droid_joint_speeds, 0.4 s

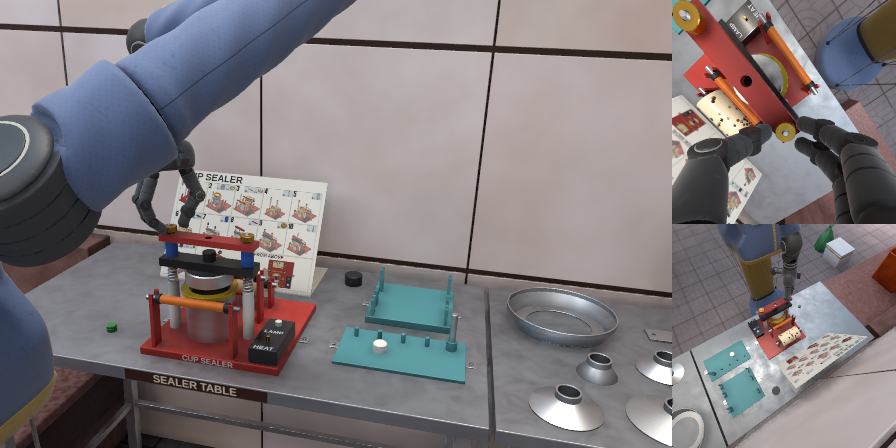R joints 128 33 -118 127 -66 21 42, 600 -125 264, 0 0 -100, -75 67 0, 30, tips 0 -27 177, 15 25 178, -15 26 178. Torso joints 611. Base. Camera -452 -700 659, 93 20 -32, 22 -97 4

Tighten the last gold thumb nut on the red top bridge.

[0.06, -0.04, -0.09, 0.00, 0.09, 0.01, -1.77, 0.80, 0.000, 0.000, 0.000, 0.000, 0.000, 0.000, 0.000, 0.000, 0.000, 0.001, 0.000, 0.000, 0.000]
